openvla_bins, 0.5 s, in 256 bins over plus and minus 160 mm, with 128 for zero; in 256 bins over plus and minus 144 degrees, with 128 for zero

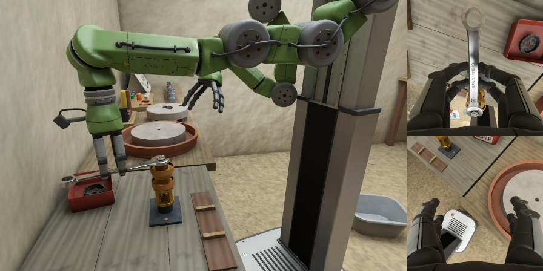R -5 -108 959, -29 94 -16, -78 -13 61, 126, tips 18 -74 147, 18 74 147, -18 74 147, -18 -74 147. L -203 76 571, 5 96 29, -43 -24 87, 12, tips 19 11 144, 18 -17 146, -18 -17 146, -18 12 144. Base. Camera 425, -1 -93 -36

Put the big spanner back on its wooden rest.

128 128 128 128 128 128 255 128 128 128 128 128 128 128 128 128 128 128 128 128 128 129 128 128 128 0 128 128 128 128 128 128 128 128 128 128 128 128 128 128 128
